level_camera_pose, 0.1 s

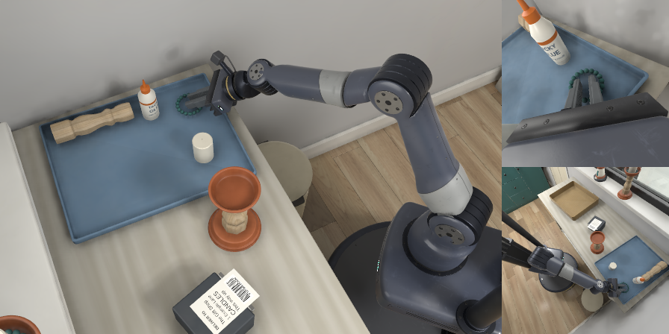R -129 1054 838, -81 57 14, 17 1 98, 15. Base. Camera 1080, 2 85 52, 100 -2 0
R468764460419557514517501598015 B500500500

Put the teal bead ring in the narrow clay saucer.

R467765460419557514517501599037
